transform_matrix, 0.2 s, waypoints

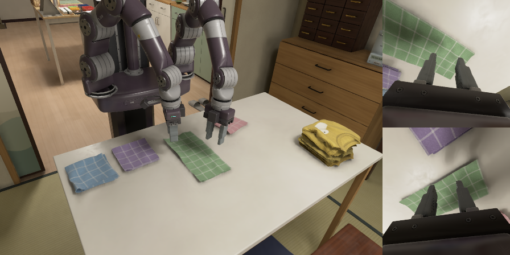R 386 -37 871, 0 6 -100, -94 34 2, 40. L 483 83 873, 5 -11 -99, 94 34 1, 40. Base. Camera 1063 -414 1420, -69 47 -56, 54 84 4
right matrix: -0.337 -0.942 -0.001 0.386 -0.940 0.336 0.058 -0.037 -0.055 0.020 -0.998 0.871; gripper: 0.040
left matrix: -0.336 0.940 0.055 0.483 0.933 0.340 -0.113 0.083 -0.125 0.013 -0.992 0.873; gripper: 0.040
base: 0.000 0.000 0.000

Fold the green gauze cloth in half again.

right matrix: -0.202 -0.979 -0.002 0.406 -0.977 0.201 0.073 -0.031 -0.071 0.016 -0.997 0.868; gripper: 0.043
left matrix: -0.204 0.979 0.028 0.464 0.973 0.206 -0.102 0.086 -0.106 0.007 -0.994 0.869; gripper: 0.043
